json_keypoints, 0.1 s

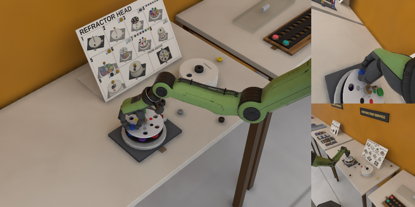R 689 -79 81, 1 1 -100, 98 17 1, 15, tips 15 31 124, 23 61 126, 6 62 125, -10 43 56. Base. Camera 255 951 1286, 23 -68 -70, -94 -33 1
{"arm": {"points": [687.9, -79.7, 201.5, 671.4, -81.9, 81.3, 705.8, -75.8, 81.6], "thumb": [14.9, 31.3, 124.0], "index": [23.3, 61.0, 125.8], "middle": [5.7, 61.6, 124.8], "ring": [-9.8, 43.4, 55.9]}, "base": [0.0, 0.0, 0.000]}

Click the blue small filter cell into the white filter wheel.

{"arm": {"points": [697.0, -88.5, 201.4, 687.8, -89.0, 81.3, 707.6, -86.1, 81.5], "thumb": [16.8, 47.7, 118.5], "index": [21.6, 50.7, 122.5], "middle": [5.6, 54.7, 122.0]}}
